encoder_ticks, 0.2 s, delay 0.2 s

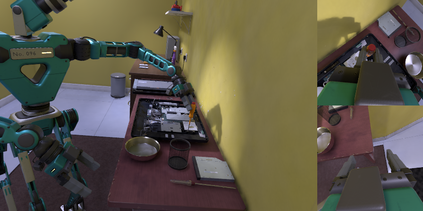R joints 84 30 -110 86 -111 20 -154, 581 -27 86, 48 57 -67, 72 -69 -6, 94. L joints 79 85 -91 83 100 -33 -13, 526 542 160, 70 -7 -71, -9 -100 1, 24. Torso joints 131. Camera 1057 -265 549, -63 68 -38, 71 70 8
3000,2391,801,3024,783,2277,296,94,2947,3019,1009,2996,3191,1669,1899,24,131

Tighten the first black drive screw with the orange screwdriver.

2998,2388,801,3021,783,2276,295,94,2954,2976,989,2845,3516,1554,1439,0,132
